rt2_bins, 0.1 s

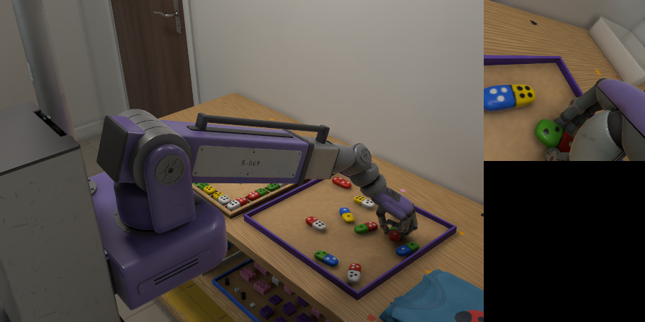R 636 -113 23, 0 0 -100, 55 -84 0, 25, tips 15 26 122, 24 66 123, 6 66 123, -8 31 76, -18 31 68. Base. Camera -310 -810 883, 50 71 -49, 80 -60 -6

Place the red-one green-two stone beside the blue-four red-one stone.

0 128 128 129 128 128 128 228 128 128 128 128 127 128 128 127 128 128 127 126 129 128 126 128 128 128
